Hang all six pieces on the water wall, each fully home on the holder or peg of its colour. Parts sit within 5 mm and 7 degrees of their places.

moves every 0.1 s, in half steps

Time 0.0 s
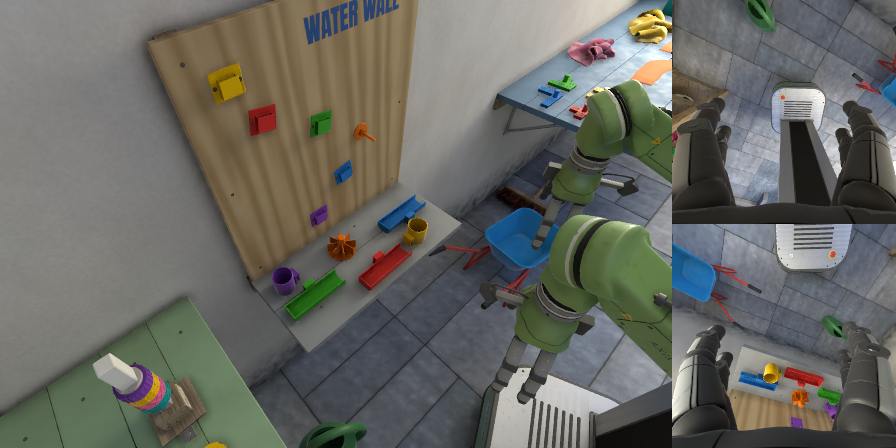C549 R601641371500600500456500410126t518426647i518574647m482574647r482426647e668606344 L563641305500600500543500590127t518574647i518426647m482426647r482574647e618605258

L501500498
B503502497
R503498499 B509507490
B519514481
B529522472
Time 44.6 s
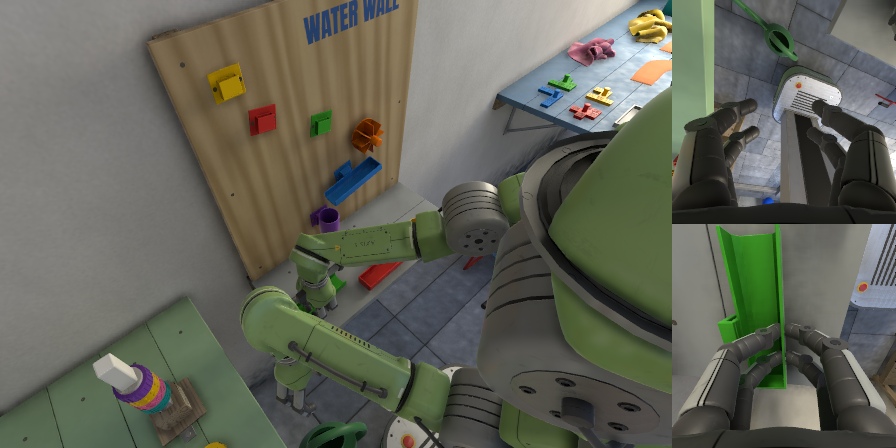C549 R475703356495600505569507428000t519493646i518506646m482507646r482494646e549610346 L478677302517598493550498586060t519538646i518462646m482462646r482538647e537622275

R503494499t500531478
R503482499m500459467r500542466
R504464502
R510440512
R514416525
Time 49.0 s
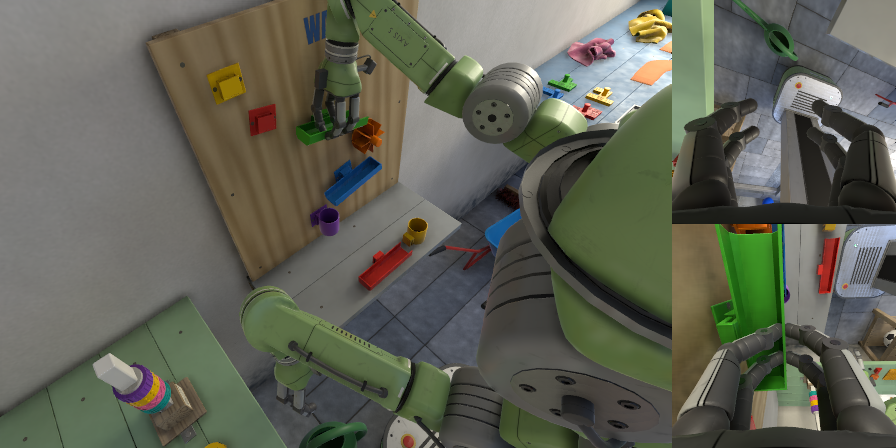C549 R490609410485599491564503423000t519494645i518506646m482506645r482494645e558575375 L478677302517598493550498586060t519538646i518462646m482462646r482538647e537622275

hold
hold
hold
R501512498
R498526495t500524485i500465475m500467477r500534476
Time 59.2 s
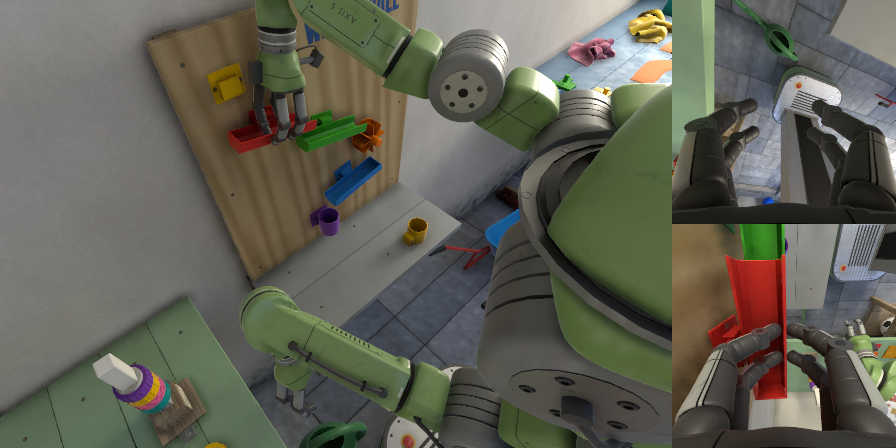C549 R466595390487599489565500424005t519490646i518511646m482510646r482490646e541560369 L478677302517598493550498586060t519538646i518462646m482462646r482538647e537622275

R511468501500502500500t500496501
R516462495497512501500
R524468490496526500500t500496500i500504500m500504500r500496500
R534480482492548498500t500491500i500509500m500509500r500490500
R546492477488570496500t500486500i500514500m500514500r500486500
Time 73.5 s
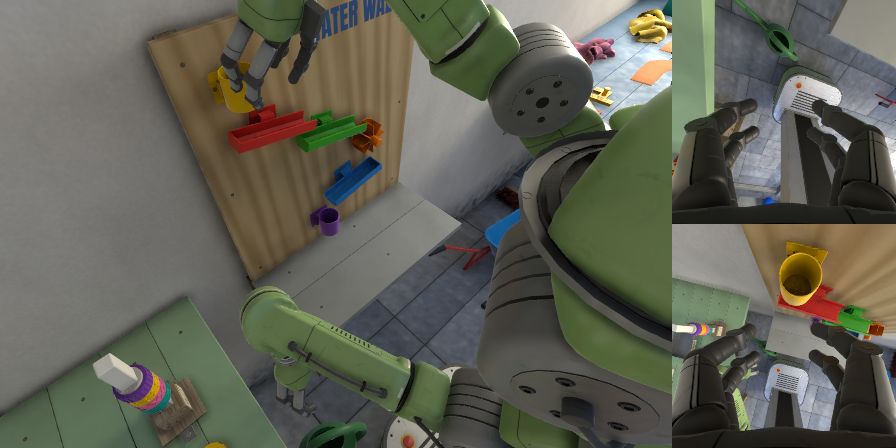C549 R470557367465590524555500583060t519462646i518538646m482538647r482462647e551550346 L478677302517598493550498586060t519538646i518462646m482462646r482538647e537622275

hold
hold
hold
hold
hold
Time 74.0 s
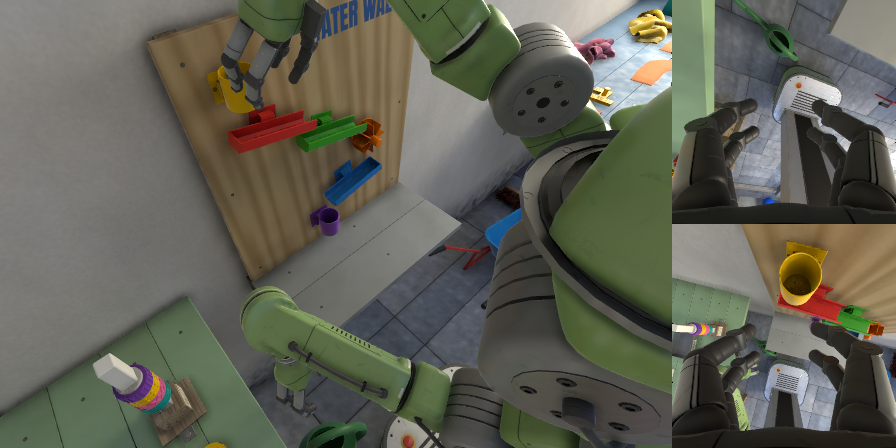C549 R470557367465590524555500583060t519462646i518538646m482538647r482462647e551550346 L478677302517598493550498586060t519538646i518462646m482462646r482538647e537622275

done
